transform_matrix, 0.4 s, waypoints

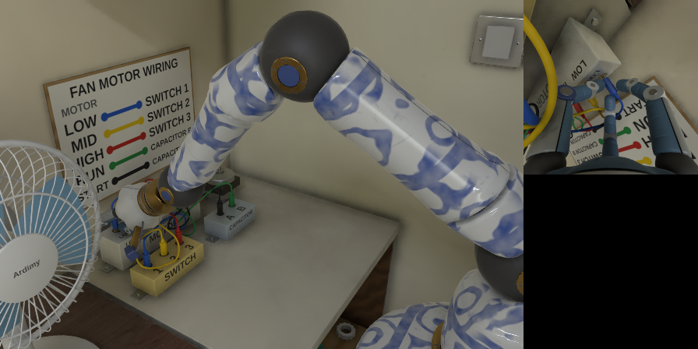R 746 34 95, 81 -8 -58, 58 23 78, 19, tips 0 -18 147, 15 9 147, -15 7 146. Base. Camera 74 531 586, 49 -75 -45, -83 -55 0
matrix: -0.067 0.577 0.814 0.746 0.970 0.230 -0.083 0.034 -0.235 0.784 -0.575 0.095; gripper: 0.019; thumb: 0.000 -0.018 0.147; index: 0.015 0.009 0.147; middle: -0.015 0.007 0.146
base: 0.000 0.000 0.000

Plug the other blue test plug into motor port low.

matrix: -0.128 0.792 0.597 0.751 0.978 0.202 -0.058 0.032 -0.167 0.576 -0.800 0.097; gripper: 0.026; index: 0.017 0.010 0.147; middle: -0.020 0.016 0.149
